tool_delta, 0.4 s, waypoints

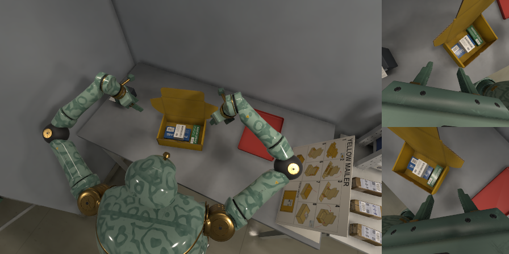R 96 773 499, -21 93 29, 84 2 54, 59. L -294 773 596, 37 91 16, 48 -4 -88, 60. Base. Camera 1029, -3 86 51, 100 4 0

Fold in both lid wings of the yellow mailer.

R518541504509503472500 L518486503495499524500 B500500500
